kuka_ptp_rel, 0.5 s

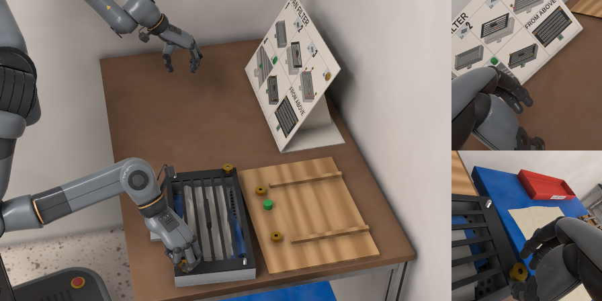R joints -30 12 8 129 -16 -84 61, 318 -469 83, 0 0 -100, 36 -93 0, 31, tips 17 24 123, 26 75 125, 6 68 124, -13 41 62. L joints 66 69 -88 118 40 -47 67, 572 131 154, -1 2 -100, -95 33 2, 46, tips 17 -16 124, 26 -78 125, 6 -78 125, -15 -78 121. Torso joints 758. Base. Camera -20 -1447 1307, 32 68 -66, 90 -43 -1

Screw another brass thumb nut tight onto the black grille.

R: PTP_REL {A1 -17.86, A2 27.33, A3 10.56, A4 1.18, A5 54.06, A6 32.68, A7 -49.27}
R: GRIP(32.4)
R: SET_index({index_x 0.0, index_y -3.0, index_z 0.1})
R: SET_ring({ring_x 0.2, ring_y 0.0, ring_z 2.5})
L: PTP_REL {A1 0.06, A2 0.01, A3 0.04, A4 0.00, A5 0.13, A6 -0.01, A7 -0.07}
L: GRIP(45.8)
SET_base({forward 0.1, left 0.0, turn_left 0.05})
